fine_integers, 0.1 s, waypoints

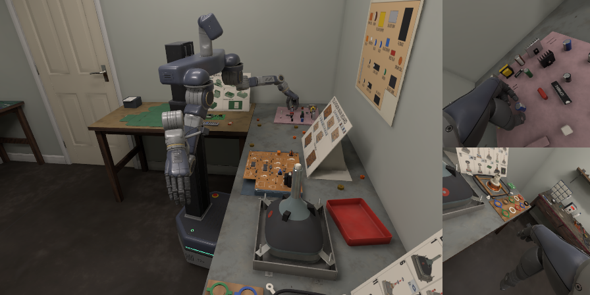R 201 -601 919, 0 0 -100, 50 -86 0, 96, tips 15 -12 123, 21 106 124, 4 106 125, -13 107 122, -28 104 102. L 365 705 776, 0 0 -100, -99 -11 0, 17, tips 15 -24 125, 15 -69 125, 7 -43 74, -10 -40 66, -21 -40 59. Base. Camera 607 -1210 1443, -36 81 -46, 93 37 -6
20077,-60062,91940,30333,8174,34,9600,1496,-1204,12306,2110,10565,12424,396,10633,12532,-1254,10668,12163,-2815,10436,10223,36452,70526,77644,23356,-20983,22,1750,1524,-2383,12453,1478,-6941,12505,663,-4325,7391,-972,-3998,6587,-2117,-3958,5942,0,0,0

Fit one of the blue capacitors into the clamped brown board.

20085,-60100,91903,30356,8188,55,9600,1492,-1200,12307,2113,10562,12425,393,10631,12533,-1256,10666,12164,-2816,10434,10224,36479,70498,77511,23357,-20988,21,1712,1569,-2409,12454,1470,-6905,12498,654,-4292,7323,-973,-3999,6505,-2185,-3943,5871,-29,-61,0
